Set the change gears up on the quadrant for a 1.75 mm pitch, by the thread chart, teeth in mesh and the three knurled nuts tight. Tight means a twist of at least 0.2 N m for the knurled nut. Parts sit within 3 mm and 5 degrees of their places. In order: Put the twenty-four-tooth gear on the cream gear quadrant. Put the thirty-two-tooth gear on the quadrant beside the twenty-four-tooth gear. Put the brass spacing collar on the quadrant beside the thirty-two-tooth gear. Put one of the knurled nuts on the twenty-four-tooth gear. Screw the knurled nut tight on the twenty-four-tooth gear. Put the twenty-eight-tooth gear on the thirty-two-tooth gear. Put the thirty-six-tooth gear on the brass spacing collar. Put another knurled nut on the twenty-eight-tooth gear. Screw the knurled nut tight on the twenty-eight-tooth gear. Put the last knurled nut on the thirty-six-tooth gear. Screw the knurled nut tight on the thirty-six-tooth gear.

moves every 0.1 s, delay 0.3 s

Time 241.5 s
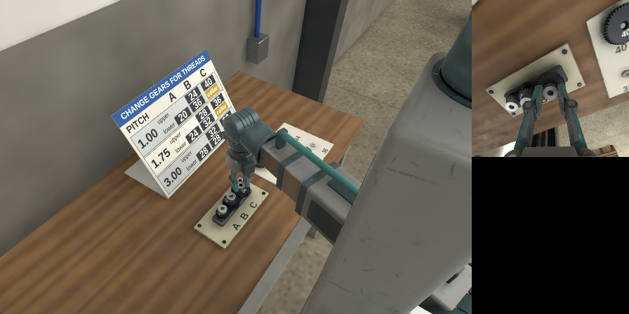C547 R502689400500600500592499538025e517632380

R500500500500578501500
R500500500500578501500
R500500500500577501500
R500500500500577500500
R500500500500577500500
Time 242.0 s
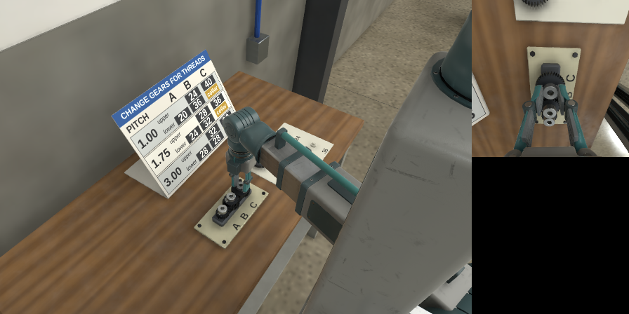C547 R502689401501600500579499439025e516632381

R500500500500577500500
R500500500500577500500
R500500500500574500500
R500500500500555500500
hold
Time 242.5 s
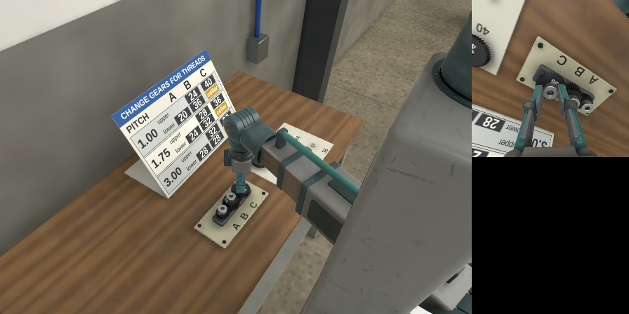C547 R502689401500600500488500401025e517632381

hold
R500500500500504500500
hold
hold
R500500500500500500515
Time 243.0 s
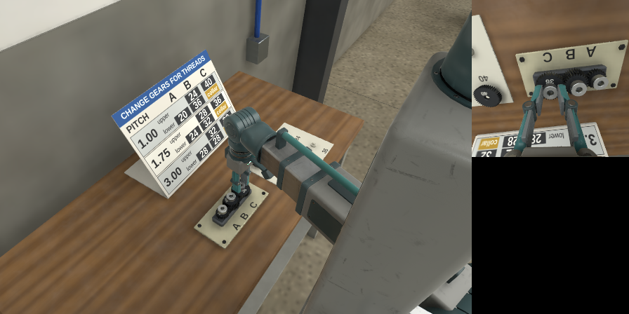C547 R502689401500600500436500423025e517632381

R500500500500500500508
hold
hold
R500500500500496500500
R500500500500476500500
R500500500500452500500
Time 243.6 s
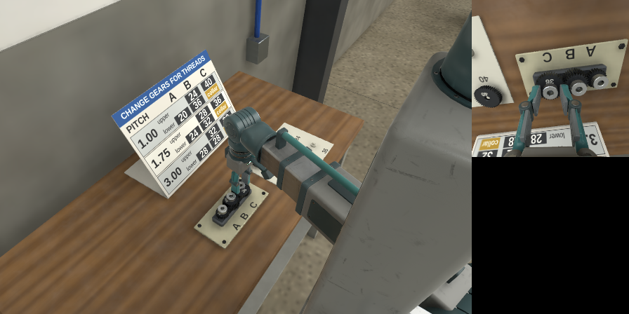C547 R502689401500600500435500424036e517632381

R500500500500432500500
R500500500500423500500
R500500500500420500500
R500500500500419500500
R500500500500419500500
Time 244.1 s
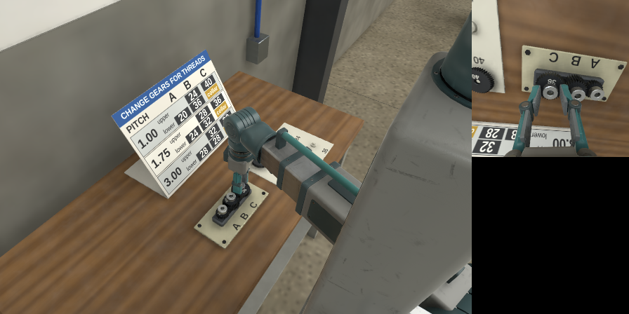C547 R502689401500600500468500405033e517632381

R500500500500418500500
R500500500500418500500
R500500500500418500500
R500500500500419500500
R500500500500419500500
